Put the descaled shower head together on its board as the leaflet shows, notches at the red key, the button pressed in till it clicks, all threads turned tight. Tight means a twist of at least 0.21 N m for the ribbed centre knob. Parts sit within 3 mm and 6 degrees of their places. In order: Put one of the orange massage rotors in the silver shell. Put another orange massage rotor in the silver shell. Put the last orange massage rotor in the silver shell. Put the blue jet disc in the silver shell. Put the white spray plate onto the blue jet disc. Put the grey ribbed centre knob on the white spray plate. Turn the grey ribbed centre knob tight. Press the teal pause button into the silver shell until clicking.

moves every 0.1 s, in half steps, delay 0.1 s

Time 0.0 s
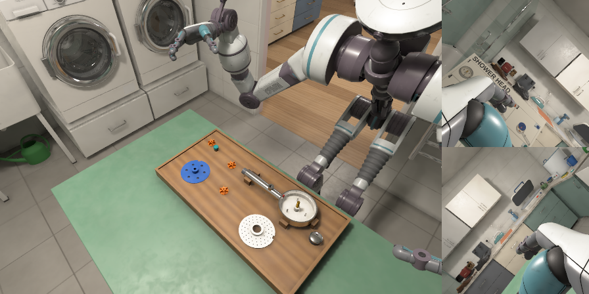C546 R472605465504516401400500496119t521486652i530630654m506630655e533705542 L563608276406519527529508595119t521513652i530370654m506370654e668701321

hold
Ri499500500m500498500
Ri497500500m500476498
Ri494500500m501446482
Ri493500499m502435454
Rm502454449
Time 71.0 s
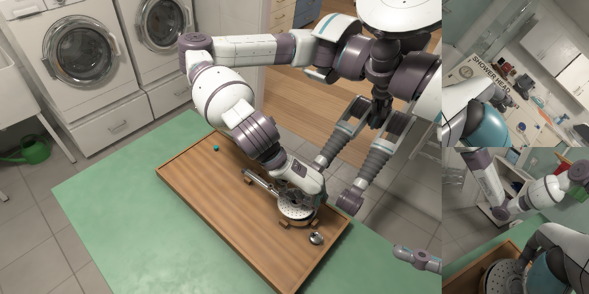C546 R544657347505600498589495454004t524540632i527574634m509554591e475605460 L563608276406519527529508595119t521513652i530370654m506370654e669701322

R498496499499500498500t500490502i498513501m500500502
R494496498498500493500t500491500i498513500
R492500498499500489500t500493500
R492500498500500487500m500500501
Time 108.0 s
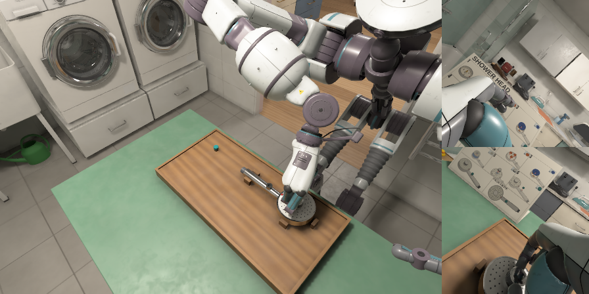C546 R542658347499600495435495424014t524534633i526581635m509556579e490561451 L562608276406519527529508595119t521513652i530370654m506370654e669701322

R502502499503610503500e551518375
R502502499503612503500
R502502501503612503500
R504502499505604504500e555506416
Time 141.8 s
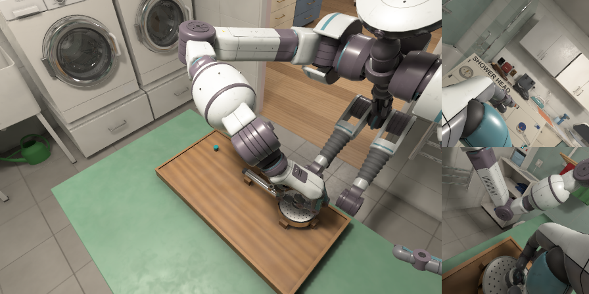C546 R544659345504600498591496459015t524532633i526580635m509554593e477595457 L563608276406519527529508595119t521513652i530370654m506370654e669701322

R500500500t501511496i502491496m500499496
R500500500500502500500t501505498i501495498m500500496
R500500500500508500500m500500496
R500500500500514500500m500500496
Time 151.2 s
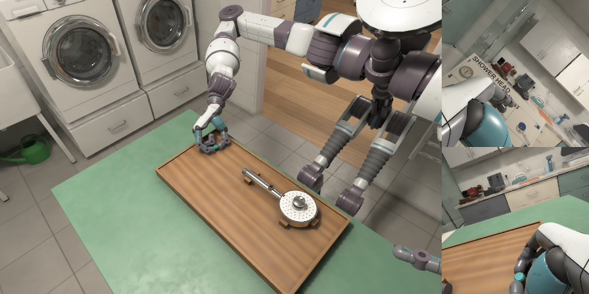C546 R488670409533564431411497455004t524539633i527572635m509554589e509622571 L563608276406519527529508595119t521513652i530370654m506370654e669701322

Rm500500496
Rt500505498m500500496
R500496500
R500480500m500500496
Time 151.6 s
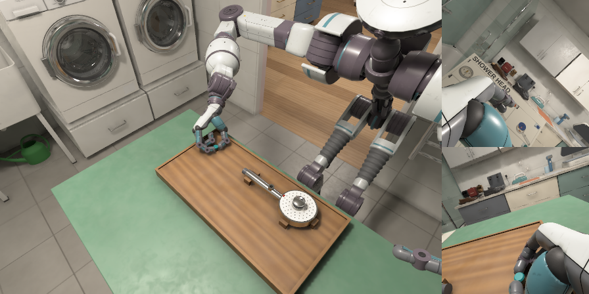C546 R488670409533564431411497455003t525539633i527572635m509554584e509622571 L563608276406519527529508595119t521513652i530370654m506370654e669701322

R503462497
R517450484500496500500
R534448464500492500500m500502498
R550466444500490500500
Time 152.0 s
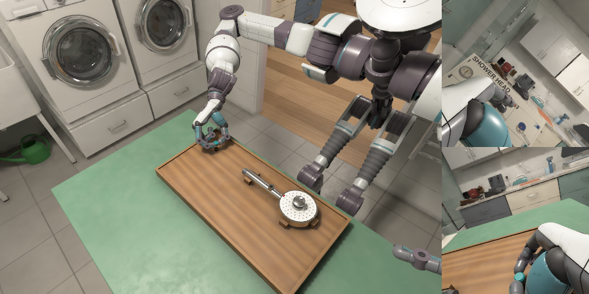C546 R489663408533564431411497454003t524539633i527572635m509554580e509622571 L563608276406519527529508595119t521513652i530370654m506370654e669701322

R563488429500488500500
R569500425500486500500
R569502425500486500500e431464416
R569500425500488500500e436462407
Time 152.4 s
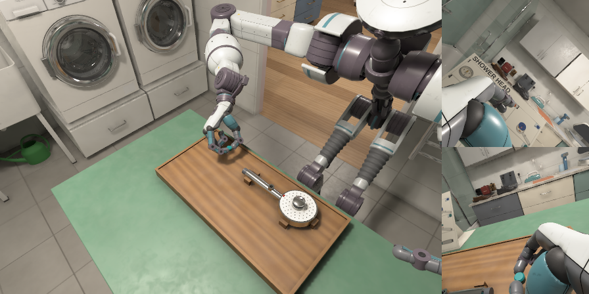C546 R501659395539564434415497447004t524539633i527572635m509556578e498616559 L563608276406519527529508596119t521513652i530370654m506370654e669701322

R571498425500488500500
R571500425500486500500
R568500429500486500500
R555500442498490499500e462482413
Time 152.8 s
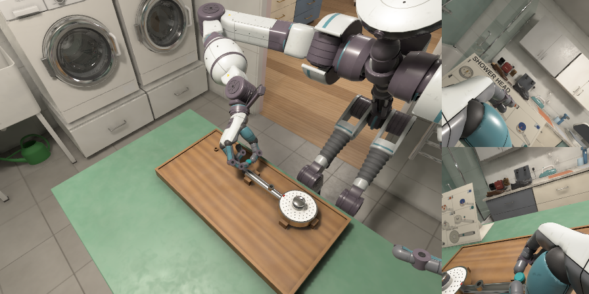C546 R516659379545565438421497439004t524539633i527572635m509556578e485609539 L563608276406519527529508596119t521513652i530370654m506370654e669701322

R540500458498494499500e474484435
R522500477500496500500e488494465
R509500492500498500500
hold
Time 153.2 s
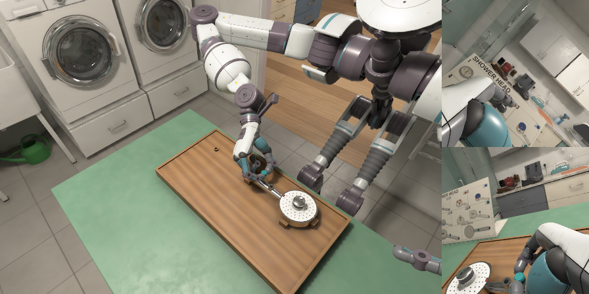C546 R525659369548565441425497434004t524539633i527572635m509556578e479606525 L563608275406519527529508596119t521513652i530370654m506370654e669701322

R498500501
hold
R501500496
R504502493
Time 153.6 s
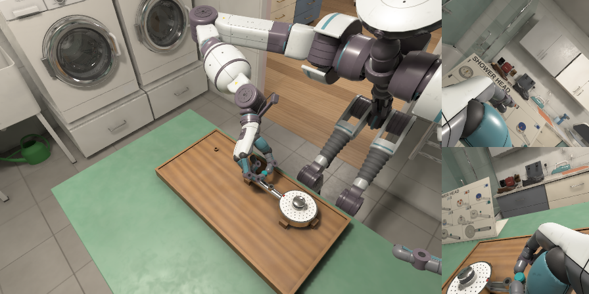C546 R525659369549564441425497434004t524539633i527572635m509556578e479607525 L563608276406519527529508595119t521513652i530370654m506370654e669701322

R505504491
R505504491
R505502491
R505502491
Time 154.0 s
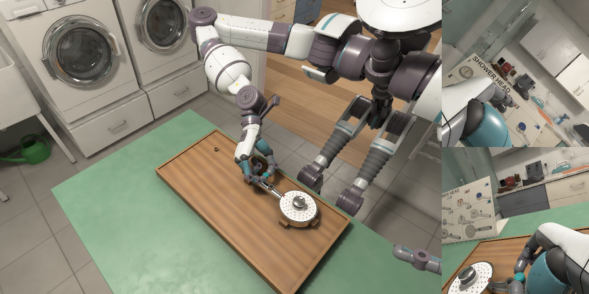C546 R526659368549564441425497434004t524539633i527572635m509556578e478607523 L563608276406519527529508595119t521513652i530370654m506370654e669701322

R505502491
R505502491
R505504489
R505504489
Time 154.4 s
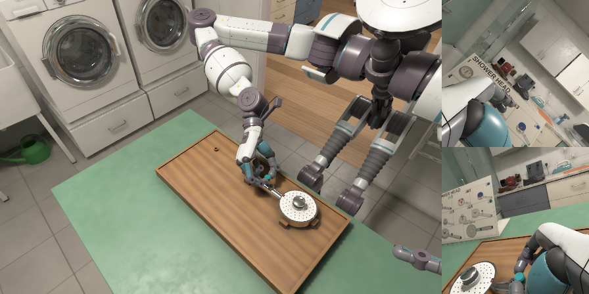C546 R527660366549564441425497434004t524539633i527572635m509556578e477608520 L563608276406519527529508595119t521513652i530370654m506370654e669701322

R505504491
R505502491
R505502491
R505502491
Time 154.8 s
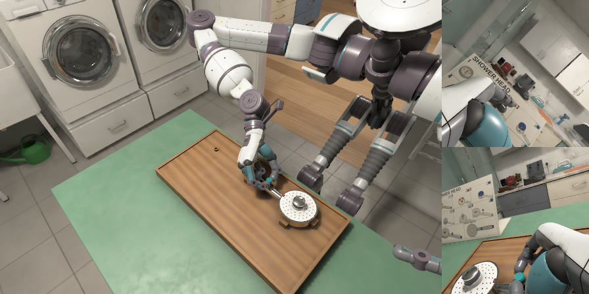C546 R528660364549564441425497434004t524539633i527572635m509556578e476608517 L563608276406519527529508595119t521513652i530370654m506370654e669701322

R505504491
R505504491e495494488
R504506495
R501508496
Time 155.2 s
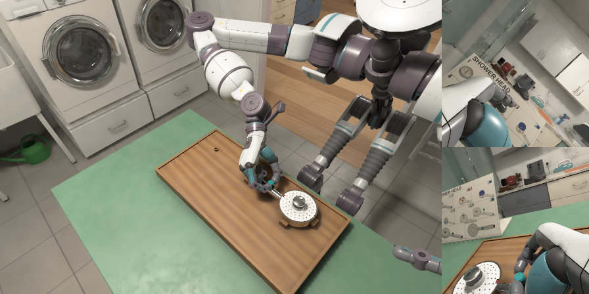C546 R529661362549564441425497434004t524539633i527572635m509556578e476608514 L563608276406519527529508595119t521513652i530370654m506370654e669701322

R500512500
R500512500
hold
R500500500
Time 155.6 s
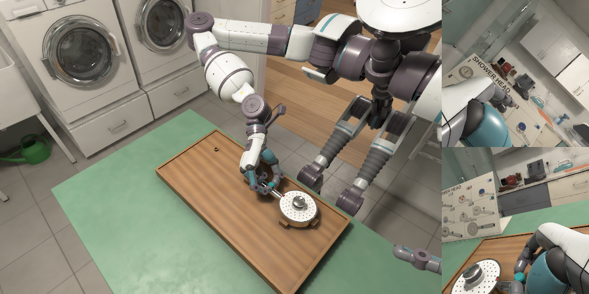C546 R529663361549564441425497434004t524539633i527572635m509556578e475609513 L563608276406519527529508595119t521513652i530370654m506370654e669701322

hold
hold
hold
hold
hold
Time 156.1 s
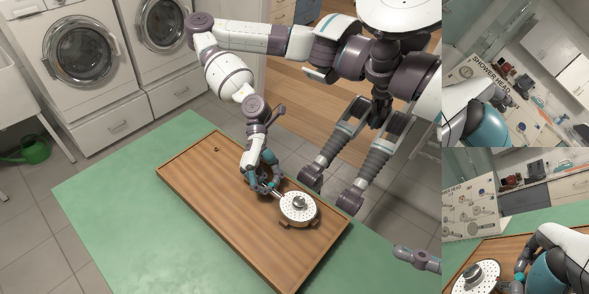C546 R529663361549564441425497434004t525539633i527572635m509556578e475609513 L563608276406519527529508595119t521513652i530370654m506370654e669701322

hold
R498502499
R498506499
Rt500506497i500496499
R500506500
hold
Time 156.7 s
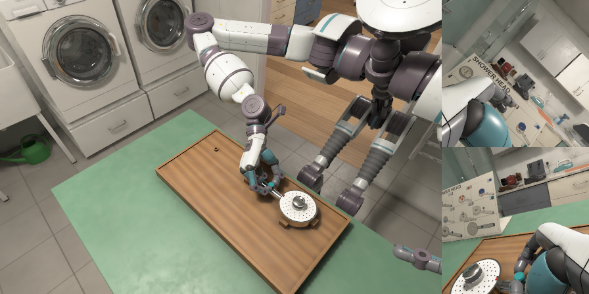C546 R529663361548564441425496434004t525540632i527572635m509556578e475609513 L563608276406519527529508595119t521513652i530370654m506370654e669701322

R498506499
R498506499
hold
hold
hold
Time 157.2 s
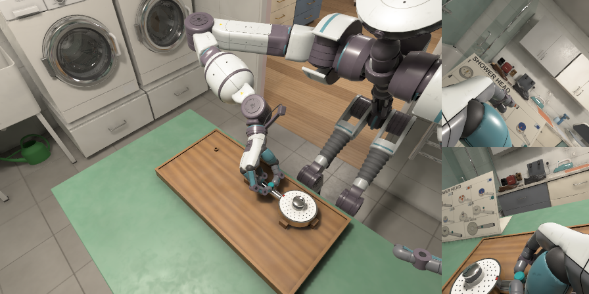C546 R529663361548565441425496434004t525540632i527572635m509556578e475609513 L563608276406519527529508595119t521513652i530370654m506370654e669701322

R498508499
R498508499
R498508499
R498508499
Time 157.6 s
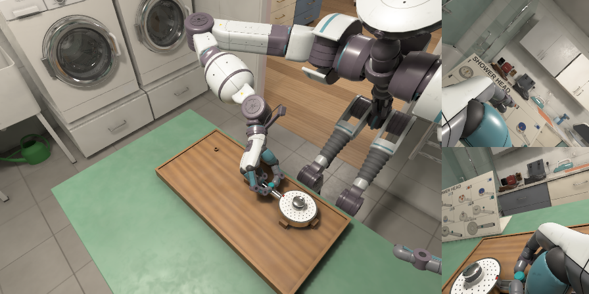C546 R529664361548565441425496434004t525540632i527572635m509556578e475610513 L563608276406519527529508595119t521513652i530370654m506370654e669701322

hold
R498510499
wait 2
R498502499
Rt499504499i501495498
hold
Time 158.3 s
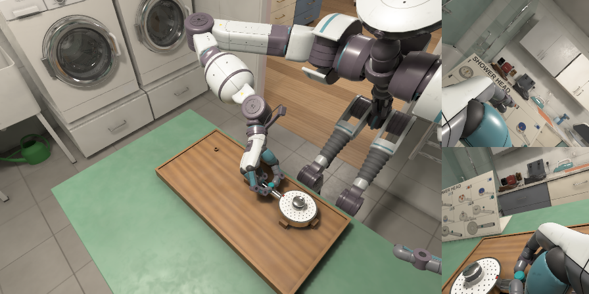C546 R529664361548565441425496434004t525540632i527572635m509556578e475610513 L563608276406519527529508595119t521513652i530370654m506370654e669701322

hold
hold
R500500500
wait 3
R500500500
hold
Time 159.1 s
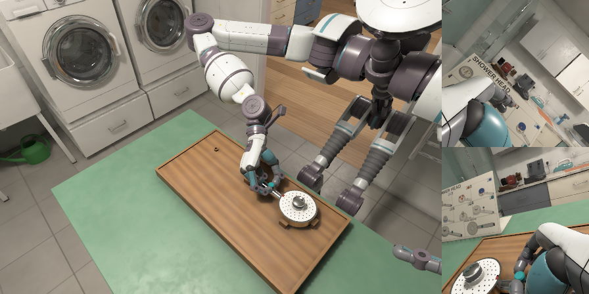C546 R529664361549564441425497434004t525540632i527572635m509556578e475610513 L563608276406519527529508595119t521513652i530370654m506370654e669701322

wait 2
R498506499t499503499i500496498
R498510499t500501500i500499500
Rt500499500i500501500
R498508499
Rt500499500i500501500
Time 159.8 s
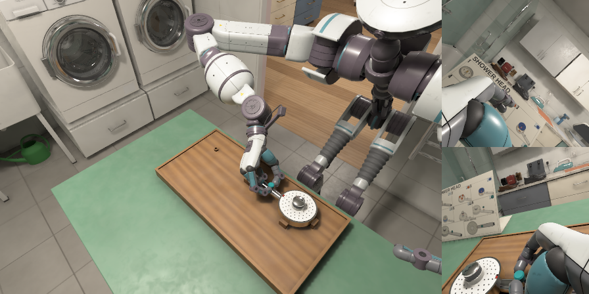C546 R529664361548565441425497434005t525539632i527573636m509556578e475610513 L563608276406519527529508595119t521513652i530370654m506370654e669701322

R497498503i500499500
R488478513t500498500i500502500
R477458527t499494502i499507500m500499502
R466438542t499491502i499512499m500499507
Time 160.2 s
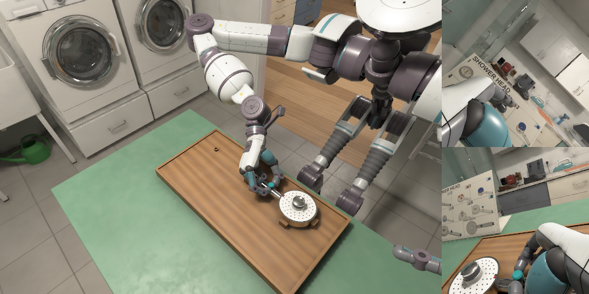C546 R528663362548565441425497434007t525537632i527574636m509556578e476610515 L563608275406519527529508595119t521513652i530370654m506370654e669701322

R458426554t499493500m500500507e536460586
R451418558t499498500i499505500m500500508
R451418558m500500507e543492591
R458432548t500502500m500499506e535516578
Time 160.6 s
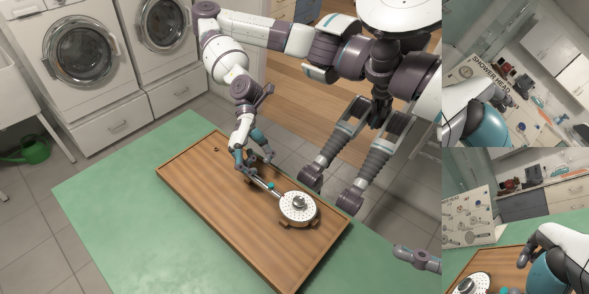C546 R520649373548564440424496435021t524529633i526586635m509555586e482603532 L563608276406519527529508595119t521513652i530370654m506370654e669701322

R468450536e525522556
R483472520
hold
hold
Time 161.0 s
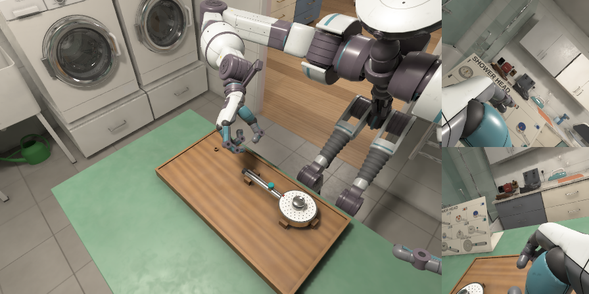C546 R513638381548564440424496435019t524531633i525586635m509554592e488606544 L563608276406519527529508595119t521513652i530370654m506370654e669701322

hold
hold
hold
hold
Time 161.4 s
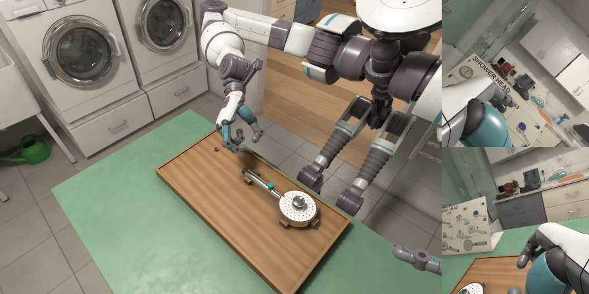C546 R513638381549564441425497434019t524531633i525586635m509554592e488606544 L563608276406519527529508595119t521513652i530370654m506370654e669701322

hold
hold
hold
hold
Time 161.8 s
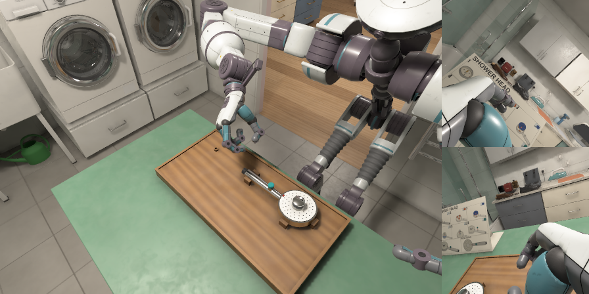C546 R513638381549564441425497434019t524531633i525586635m509554592e488606544 L563608276406519527529508595119t521513652i530370654m506370654e669701322

hold
hold
hold
hold
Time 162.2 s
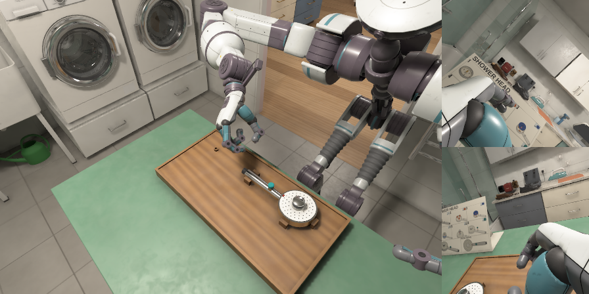C546 R513638381549564441425497434019t524531633i525586635m509554592e488606544 L563608276406519527529508595119t521513652i530370654m506370654e669701322

done
